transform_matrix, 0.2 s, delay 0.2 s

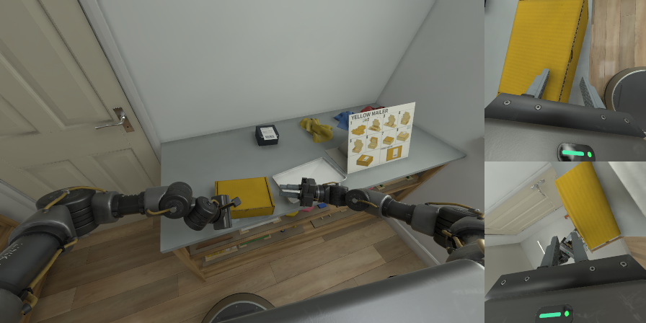R 493 -255 927, 36 93 -10, -29 1 -96, 24. L 458 -50 891, 35 -52 -78, -91 3 -42, 60. Base. Head -11 46. Camera 129 -16 1519, 68 -13 -72, -19 -98 0
right matrix: 0.886 -0.294 0.358 0.493 -0.371 0.011 0.928 -0.255 -0.277 -0.956 -0.099 0.927; gripper: 0.024
left matrix: -0.242 -0.906 0.347 0.458 -0.856 0.030 -0.517 -0.050 0.458 -0.422 -0.783 0.891; gripper: 0.060
base: 0.000 0.000 0.000
head: -0.195 0.807

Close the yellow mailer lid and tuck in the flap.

right matrix: 0.800 -0.266 0.538 0.506 -0.554 0.020 0.832 -0.253 -0.232 -0.964 -0.131 0.946; gripper: 0.027
left matrix: -0.241 -0.906 0.347 0.458 -0.856 0.030 -0.516 -0.045 0.458 -0.422 -0.783 0.914; gripper: 0.033
